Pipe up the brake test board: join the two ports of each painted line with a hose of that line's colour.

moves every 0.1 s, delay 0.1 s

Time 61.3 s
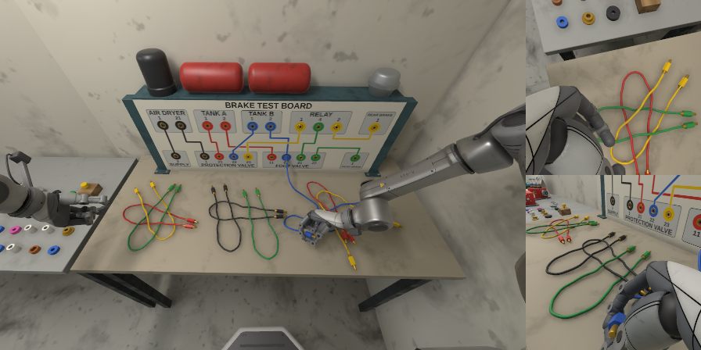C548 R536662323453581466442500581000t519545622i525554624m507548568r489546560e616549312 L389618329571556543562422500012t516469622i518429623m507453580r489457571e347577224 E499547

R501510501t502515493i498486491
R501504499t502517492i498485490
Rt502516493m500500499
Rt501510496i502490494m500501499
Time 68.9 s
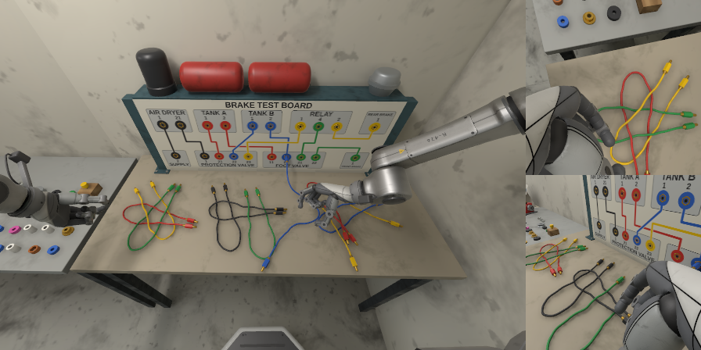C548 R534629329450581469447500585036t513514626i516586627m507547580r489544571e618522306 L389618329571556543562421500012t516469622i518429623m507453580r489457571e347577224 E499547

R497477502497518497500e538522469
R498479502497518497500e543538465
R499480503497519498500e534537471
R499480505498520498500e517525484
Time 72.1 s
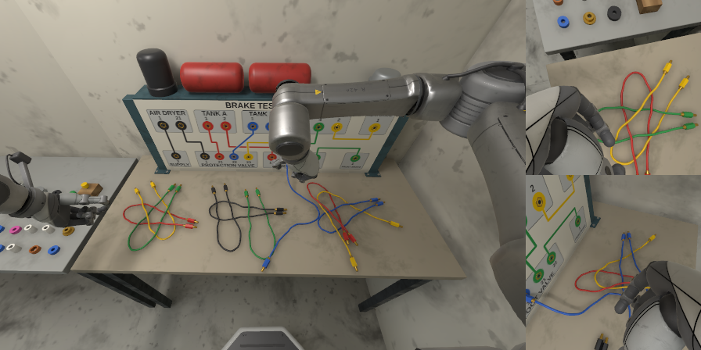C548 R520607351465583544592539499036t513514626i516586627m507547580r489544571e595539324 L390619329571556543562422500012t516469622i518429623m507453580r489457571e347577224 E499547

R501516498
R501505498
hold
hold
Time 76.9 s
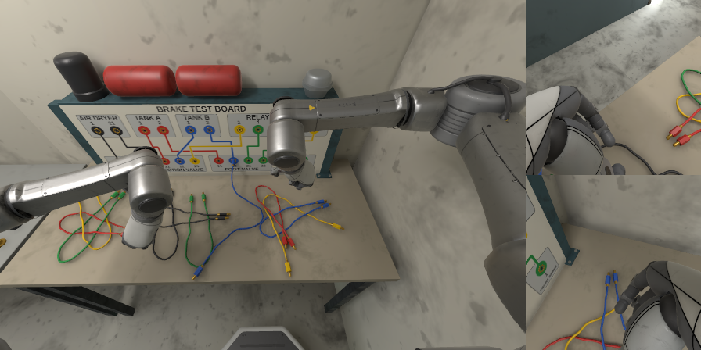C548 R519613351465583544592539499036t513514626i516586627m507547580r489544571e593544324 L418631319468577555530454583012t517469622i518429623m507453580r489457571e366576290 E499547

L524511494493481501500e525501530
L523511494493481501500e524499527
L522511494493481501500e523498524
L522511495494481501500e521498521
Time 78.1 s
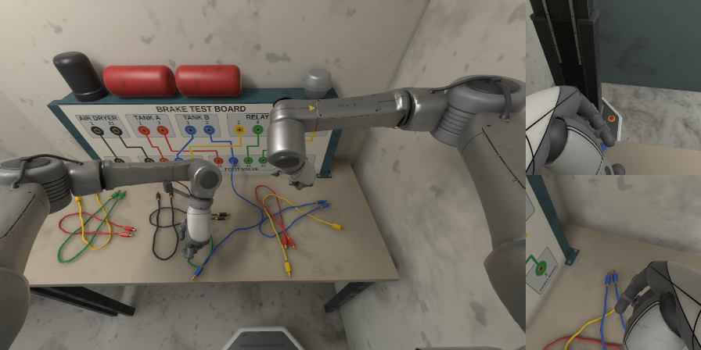C548 R519613350465583544592539499036t513514626i516586627m507547580r489544571e593544324 L441647311445583491456480588012t516469622i518429623m507453580r489457571e387577310 E499547

L513515496494482497500
L512515497495482497500
L511515497495481497500
L509515497495481497500
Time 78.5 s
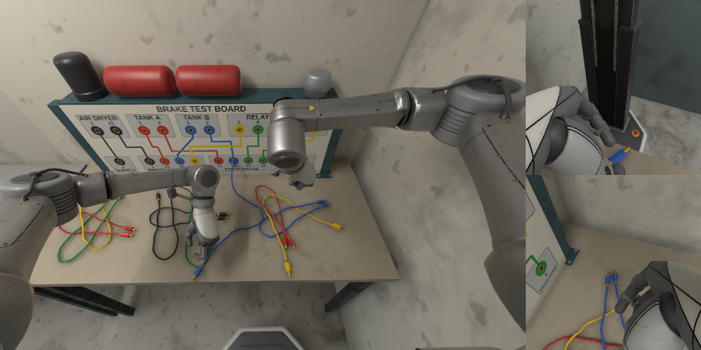C548 R519613350465583544592539499036t513514626i516586627m507547580r489544571e593544324 L446652309452583473437488576012t517469622i518429623m507453580r489457571e387582308 E499547

L507515498495481496500
L506515499496481496500
L504516498496482496500
L503517498497488497500
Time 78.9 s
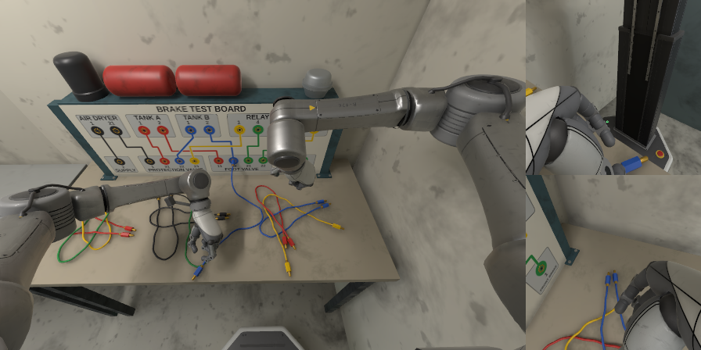C548 R519613351465583544592539499036t513514626i516586627m507547580r489544571e593544324 L450659308466583455418497557012t517469622i518429623m507453580r489457571e385589302 E499547

L503518498499494498500
L503512498500498499500
hold
hold
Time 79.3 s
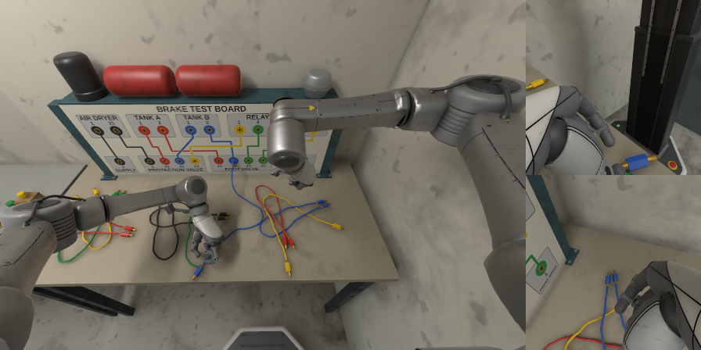C548 R519613351465583544592539499036t513514626i516586627m507547580r489544571e593544324 L451665308472582450413500549012t517469622i518429623m507453580r489457571e384594299 E499547

hold
L495503492501500500500
L491508486
L491512485
L495513489
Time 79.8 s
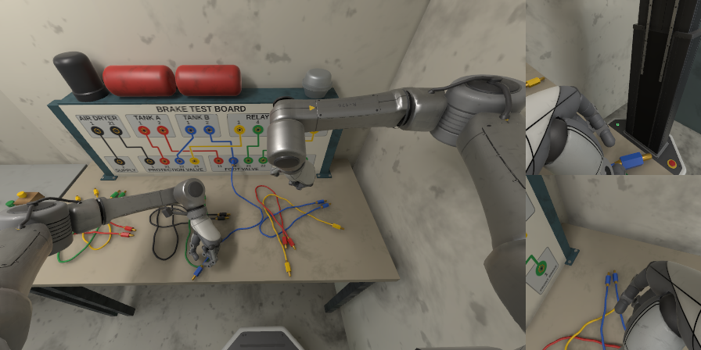C548 R519613351465583544592539499036t513514626i516586627m507547580r489544571e593544324 L449667304472583451413500549012t516469622i518429623m507453580r489457571e382595296 E499547

L498512494
L500510497
L501505499
hold
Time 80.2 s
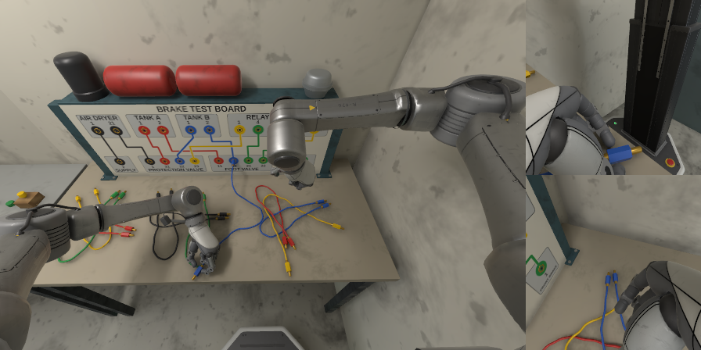C548 R519613351465583544592539499036t513514626i516586627m507547580r489544571e593544324 L447672303472582451413500549012t517469621i518429623m507453580r489457571e382596295 E499547

Lt500501501i501503500
Li501505500
hold
Li500505500
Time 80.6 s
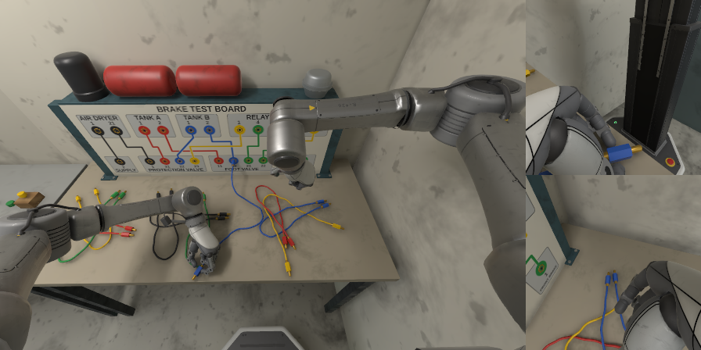C548 R519613351465583544592539499036t513514626i516586627m507547580r489544571e593544324 L448672303472583451413500549010t517469621i519433624m507453580r489457571e382597295 E499547

Li500502500
Lt500496500i500504498m500500499r500500499
Lt501488497i502511494m500500497r500500497
Lt501483495i503515492m500500496r500500497
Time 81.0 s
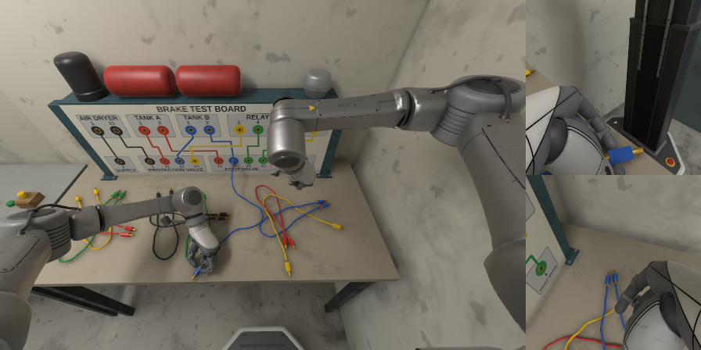C548 R519613351465583544592539499036t513514626i516586627m507547580r489544571e593544324 L448672303472583451413500549008t517469621i519435623m507453580r489457571e382596295 E499547

Lt501488497i502510496m500500496r500500497
Lt501489497i502510496m500500497r500500497
L500498499t501488497m500500497r500500497
L500495499t501486496i501512495m500500497r500499497
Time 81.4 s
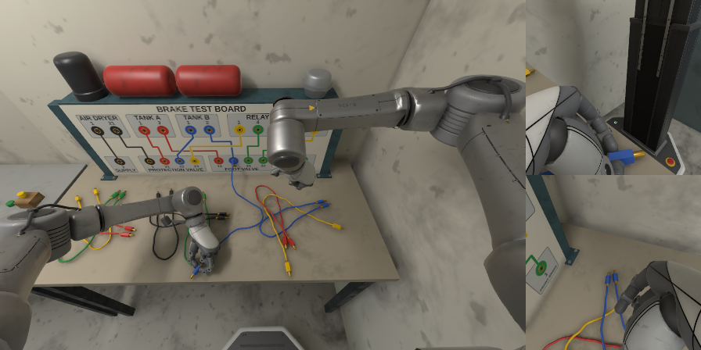C548 R519613351465583544592539499036t513514626i516586627m507547580r489544571e593544324 L448672303472583451413500549003t517465621i520439622m507453575r489456566e382596295 E499547

L501489499t501485495i501513494m500500497
L501483499t501486495m500500497r500499498
L501478499t501491497i502508497m500500497r500499497
L500476499t501491497m500499497
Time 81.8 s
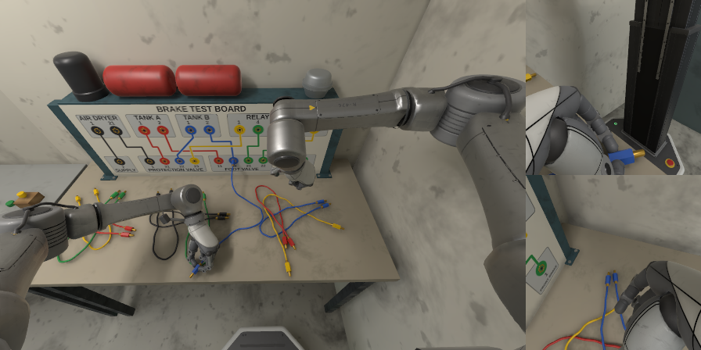C548 R519613351465583544592539499036t513514626i516586627m507547580r489544571e593544324 L448667303472583451413500549002t517465622i519440623m507453571r489455563e380593295 E499547

L501480499t501491497r500499498
Lt501491497m500499499r500499499
L500497499
hold
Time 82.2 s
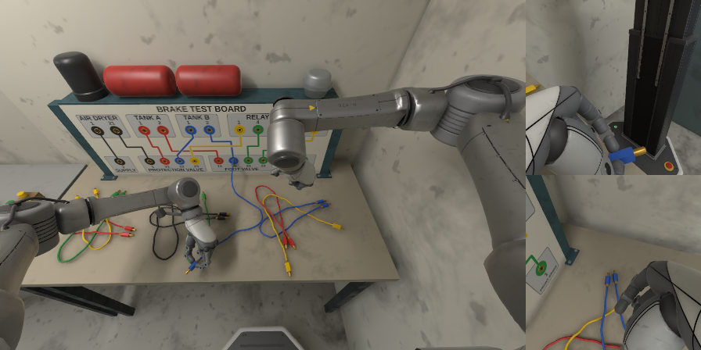C548 R519613351465583544592539499036t513514626i516586627m507547580r489544571e593544324 L448661303472583451413500549002t517464622i520440623m507452568r489454561e379591295 E499547

hold
hold
L501494509
L501489521500501500500
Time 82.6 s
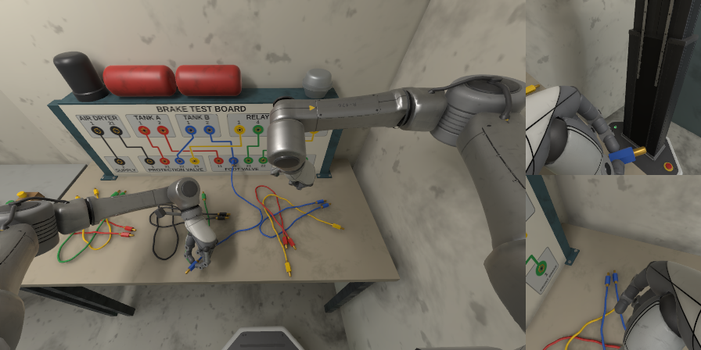C548 R519613351465583544592539499036t513514626i516586627m507547580r489544571e593544324 L447661303472583451413500549003t517464622i520440623m507452568r489454561e379591296 E499547

L502484529502507501500
L502483531503514501500t501490497i500509496
L503482530504518501500t502489497i501510495
L503482529504520502500t502487496i502512494
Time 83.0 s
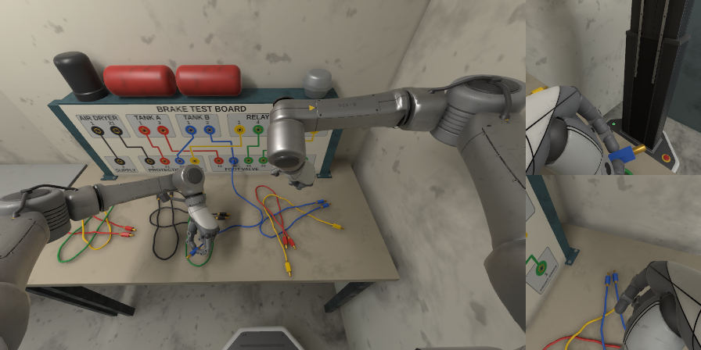C548 R519613351465583544592539499036t513514626i516586627m507547580r489544571e593544324 L448655315466584457420498560002t517464622i519440623m507452568r489454561e387586305 E499547

L503482527504520502500t502485494i503514492
L502482527504520501500t502483493i503516491
L501483525504520501500t502485494i502515491
L502483525505521501500t502484493i502516490e525477522
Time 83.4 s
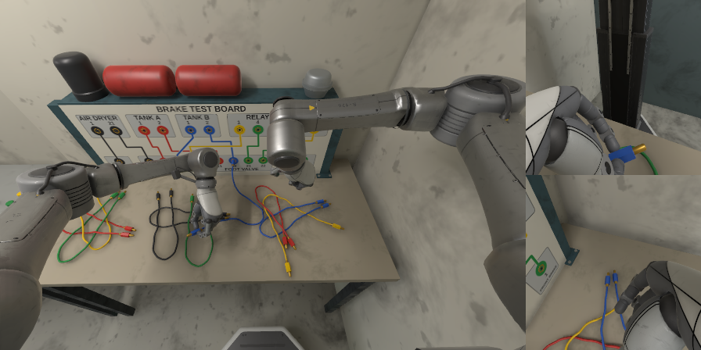C548 R519613350465583544592539499036t513514626i516586627m507547580r489544571e593544324 L448648327455585473440494580001t517463622i521440624m507452568r489454561e397579315 E499547

L503482524505521500500t502482492i501518489e525469523
L502482524504520500500t503479491i501519487e525465522
L501482524504520500500t503482492i503517489e522470517
L501483523504520499500t502487495i501512493m500499499r500499499e520473514
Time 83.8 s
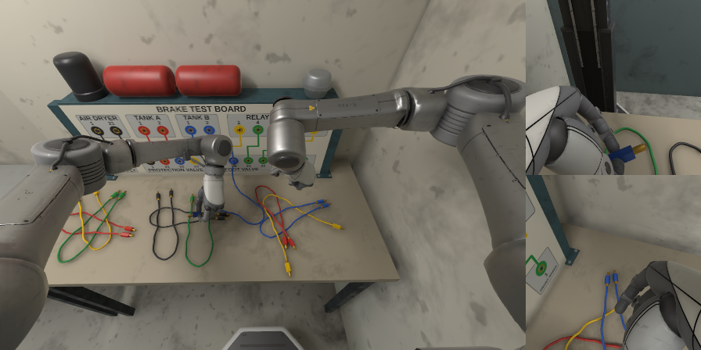C548 R519613350465583544592539499036t513514626i516586627m507547580r489544571e593544324 L448641339450586492465488593001t517463622i520440623m507452568r489454561e406566323 E499547

L500483522504520499500t502490497i501510495e520472513
L501483521504520499500t502491497i502509496
L501483521504520498500i502509495
L500484521504520498500t502490496i502510494
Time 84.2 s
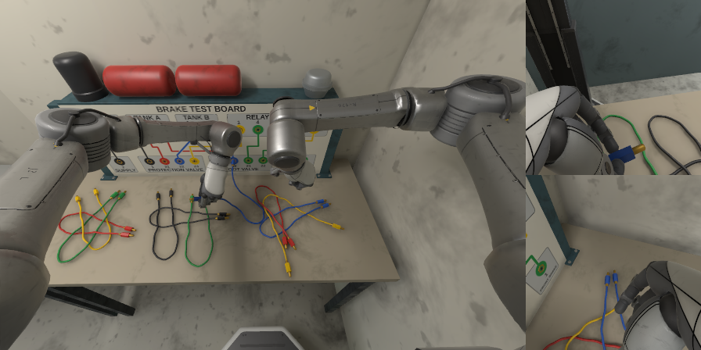C548 R519613350465583544592539499036t513514626i516586627m507547580r489544571e593544324 L449636348451587509489484598002t517464623i519440624m507451567r489453560e410558326 E499547

L499483520504520498500t502491497i502509495
L500484519503520498500t502490496i502510494
L500485519503519498500t502491497i501509495
L499485519503519498500
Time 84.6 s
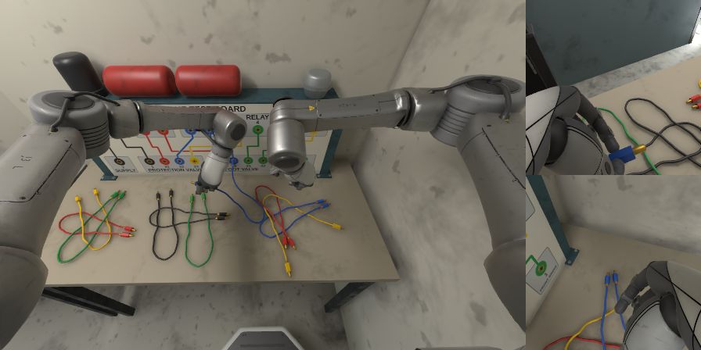C548 R519613350465583544592539499036t513514626i516586627m507547580r489544571e593544324 L449629359461588528520479596002t517464622i520440623m507451567r489453560e413549327 E499547

L499485519503520497500
L499485519503520497500
L499486518503520497500
L499486518503520497500
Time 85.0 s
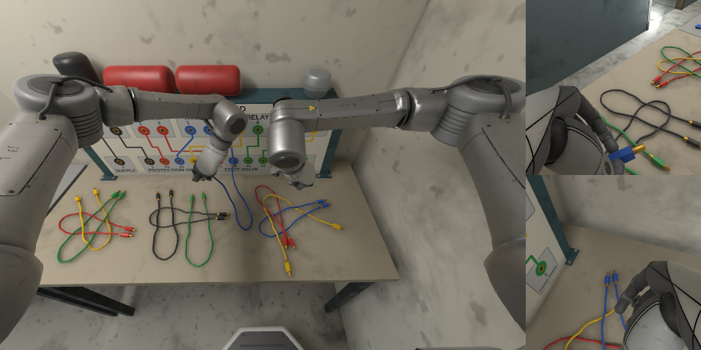C548 R519613350465583544592539499036t513514626i516586627m507547580r489544571e593544324 L449623368474588541545474585002t517464623i519440623m507451567r489453560e412542327 E499547

L499488517502520496500
L499488517502520496500
L498488517501519496500
L498489517501519496500
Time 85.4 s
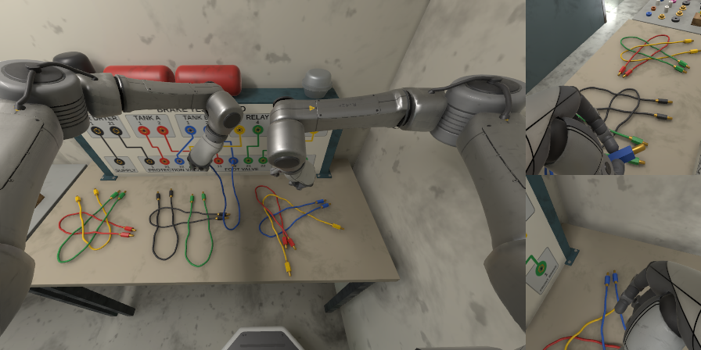C548 R519613350465583544592539499036t513514626i516586627m507547580r489544571e593544324 L450619375489587547564469571002t517464623i519440623m507451567r489453560e409538326 E499547

L498490516501520496500
L498490516501520496500
L498491516501520496500
L499492516501520496500e488502495
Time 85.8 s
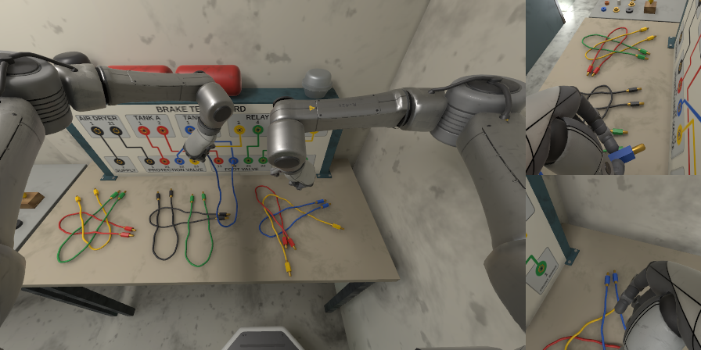C548 R519613350465583544592539499036t513514626i516586627m507547580r489544571e593544324 L450615383508587548579465550002t517464623i519440623m507451567r489453560e404535324 E499547

L498493515500519496500t502488496i502511494
L498493515500519496500t503486495i503513493
L498494515500520496500t502484494i503515491
L499496515499519496500t503482493i503517490
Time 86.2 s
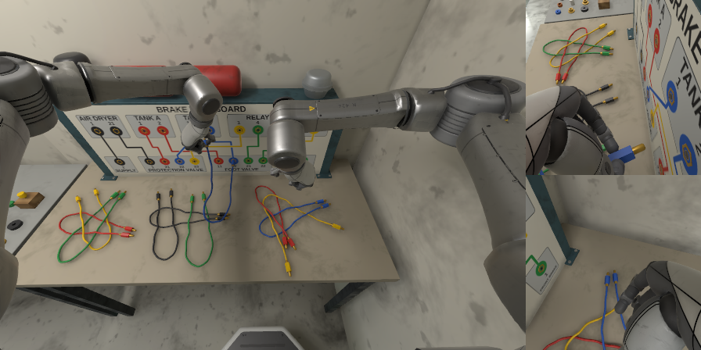C548 R519614350465583544592539499036t513514626i516586627m507547580r489544571e593544324 L450612390528586542589460523002t517463623i521440623m507451567r489453560e398535321 E499547

L499496515499514497500t503485494i501516491
L499497515500508498500t503483493i502517489
L500498509t503484493i504516490
Lt502490496i502511494
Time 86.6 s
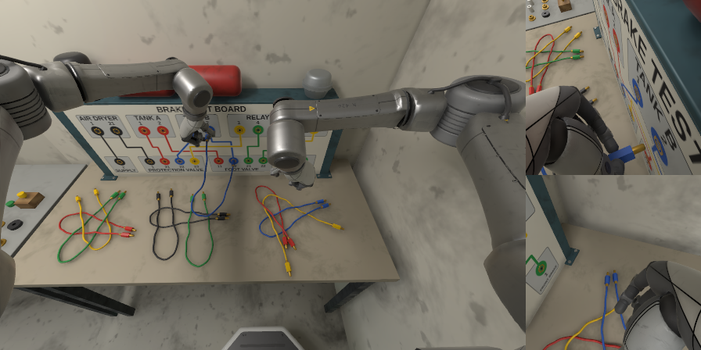C548 R519614350465583544592539499036t513514626i516586627m507547580r489544571e593544324 L450611396538586535590457509002t517463623i519440623m507451567r489453560e397536320 E499547

Lt502491497i502509495
hold
hold
hold
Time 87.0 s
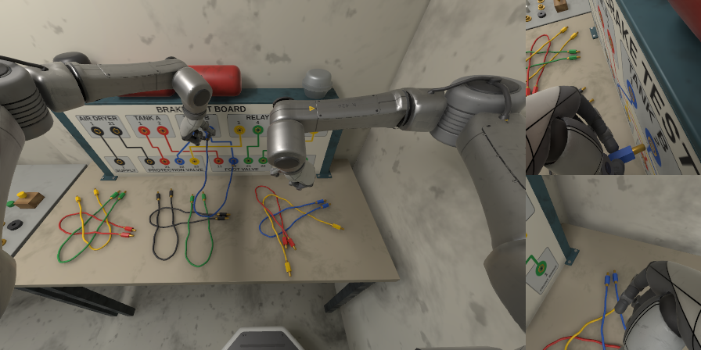C548 R519614350465583544592539499036t513514626i516586627m507547580r489544571e593544324 L450611397538585536590457508002t517464623i519440623m507451567r489453560e397536320 E499547

hold
hold
hold
hold
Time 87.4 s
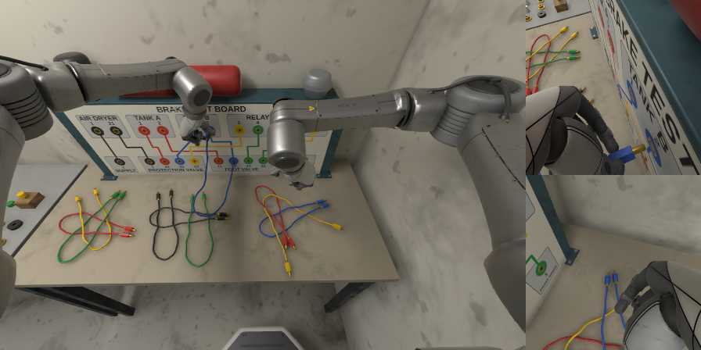C548 R519614350465583544592539499036t513514626i516586627m507547580r489544571e593544324 L450611397538585536590457508002t517464623i519440623m507451567r489453560e397536320 E499547

hold
hold
hold
hold
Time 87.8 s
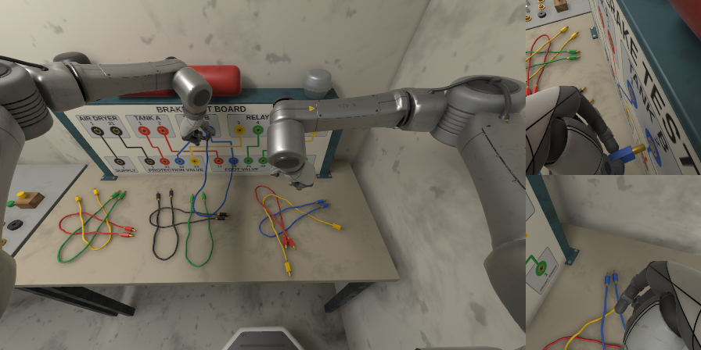C548 R519614350465583544592539499036t513514626i516586627m507547580r489544571e593544324 L450611397538585536590457508002t517464623i519440623m507451567r489453560e397536320 E499547

hold
hold
hold
L501498502500502500500
L502498504500504500500
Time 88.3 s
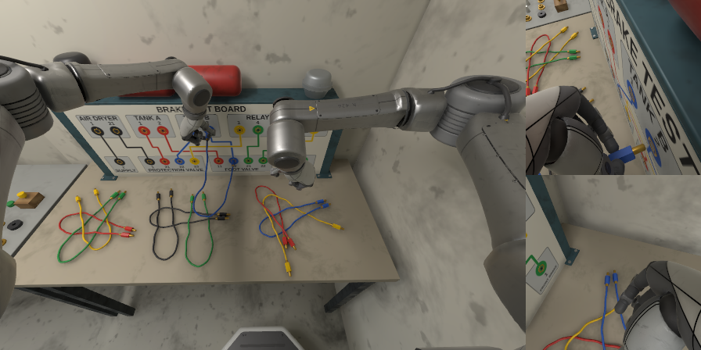C548 R519614350465583544592539499036t513514626i516586627m507547580r489544571e593544324 L450611397538585536590457508002t517464623i519440623m507451567r489453560e397536321 E499547

L502498504
L501499503
L500499503
L501499503
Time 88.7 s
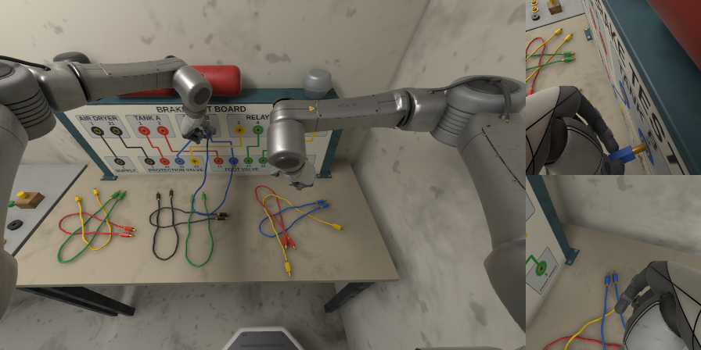C548 R519614350465583544592539499036t513514626i516586627m507547580r489544571e593544324 L450611399539585534590457505002t517464623i519440623m507451567r489453560e398536321 E499547

L501498502
L501498503
Lt502489496i502512493
Lt503487495i503514492
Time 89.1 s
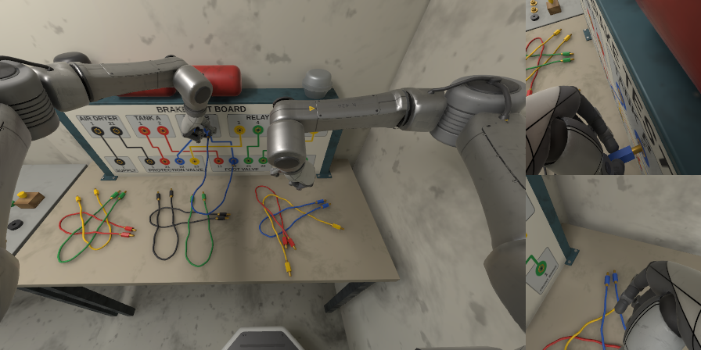C548 R519614350465583544592539499036t513514626i516586627m507547580r489544571e593544324 L451611401539585534590457505002t517464623i519440623m507451567r489453560e399537322 E499547

Lt503484494i503516491
L500499501t503483493i502518489
Lt503481492i500520486
Lt504480491i502521486
